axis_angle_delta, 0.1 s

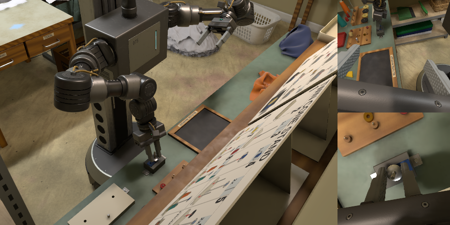R 458 -349 57, 34 -11 -93, -29 -96 1, 25. L 397 89 309, -9 -87 -48, -89 29 -36, 110. Base. Camera 913 -952 980, -41 61 -68, 81 58 4

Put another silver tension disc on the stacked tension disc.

right position: 0.0 0.0 -0.2; gripper: 2.2
left position: 0.0 0.0 0.0
